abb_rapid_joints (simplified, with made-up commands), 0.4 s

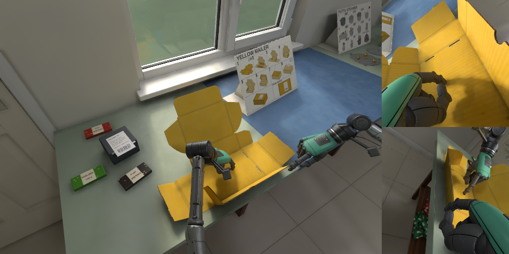R joints 18 56 -3 114 93 -76 -50, 446 -237 49, 4 12 -99, 30 94 13, 0, tips 33 78 94, 29 110 121, 5 40 64, -10 38 59, -22 38 55. L joints 62 18 -41 76 66 -83 -45, 582 48 16, -1 8 -100, -17 98 8, 0, tips 33 -78 94, 29 -110 121, 5 -40 64, -10 -38 59, -22 -38 54. Torso joints 168. Base. Camera 265 330 679, 63 -33 -70, -48 -88 -2
T_ROB_R: MoveAbsJ [17.6,56.1,-3.0,114.0,93.1,-75.5,-49.8], v10, fine, tool0;
T_ROB_R: g_MoveTo 0.0;
T_ROB_R: Set_thumb [32.6,78.2,94.3];
T_ROB_R: Set_index [28.6,109.6,121.0];
T_ROB_R: Set_middle [5.3,39.8,63.9];
T_ROB_R: Set_ring [-9.6,37.9,59.1];
T_ROB_R: Set_little [-21.9,37.6,54.7];
T_ROB_L: MoveAbsJ [62.1,18.3,-40.7,75.7,65.7,-83.3,-45.2], v10, fine, tool0;
T_ROB_L: g_MoveTo 0.0;
T_ROB_L: Set_thumb [32.6,-78.3,94.1];
T_ROB_L: Set_index [29.0,-110.0,121.2];
T_ROB_L: Set_middle [5.2,-40.3,64.1];
T_ROB_L: Set_ring [-9.8,-37.9,58.8];
T_ROB_L: Set_little [-22.2,-37.8,54.2];
Set_torso [167.7];
Set_base [0.0,0.0,0.0];

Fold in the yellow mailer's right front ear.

T_ROB_R: MoveAbsJ [38.6,45.5,-18.9,93.5,90.2,-83.1,-61.9], v300, fine, tool0;
T_ROB_R: Set_thumb [32.5,79.1,93.7];
T_ROB_R: Set_index [28.7,108.5,122.0];
T_ROB_R: Set_middle [5.2,39.9,63.8];
T_ROB_R: Set_ring [-9.7,38.0,59.0];
T_ROB_R: Set_little [-21.7,37.7,54.6];
T_ROB_L: MoveAbsJ [62.8,17.5,-42.7,74.3,63.6,-83.8,-44.4], v20, fine, tool0;
T_ROB_L: Set_thumb [33.0,-78.3,94.2];
T_ROB_L: Set_index [28.2,-108.4,122.0];
T_ROB_L: Set_middle [5.3,-39.8,64.6];
T_ROB_L: Set_ring [-9.9,-37.9,58.7];
T_ROB_L: Set_little [-22.5,-37.3,54.7];
